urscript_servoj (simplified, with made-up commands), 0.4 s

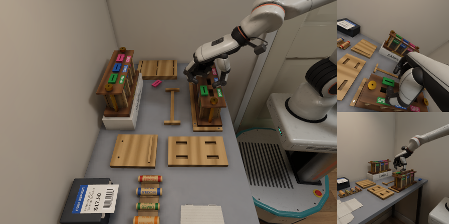R joints -10 -17 126 -25 37 18, 540 80 165, 6 5 -100, 99 -11 5, 31, tips 22 29 161, 23 100 157, 9 62 105, -14 57 94, -30 55 84. Torso joints 377. Base. Camera 609 644 620, 9 -67 -73, -100 -10 -3
servoj([-0.1774, -0.2924, 2.2036, -0.4291, 0.6471, 0.3149])
rq_move(197)
set_thumb([0.022, 0.029, 0.161])
set_index([0.023, 0.100, 0.157])
set_middle([0.009, 0.062, 0.105])
set_ring([-0.014, 0.057, 0.094])
set_little([-0.030, 0.055, 0.084])
set_torso([0.377])
set_base([0.000, 0.000, 0.0000])

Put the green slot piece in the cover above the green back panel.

servoj([-0.1329, -0.2765, 2.2146, -0.2037, 0.5843, -0.0703])
rq_move(204)
set_thumb([0.023, 0.032, 0.158])
set_index([0.024, 0.097, 0.156])
set_middle([0.009, 0.062, 0.104])
set_ring([-0.014, 0.057, 0.093])
set_little([-0.030, 0.056, 0.084])
set_base([0.000, 0.000, -0.0001])
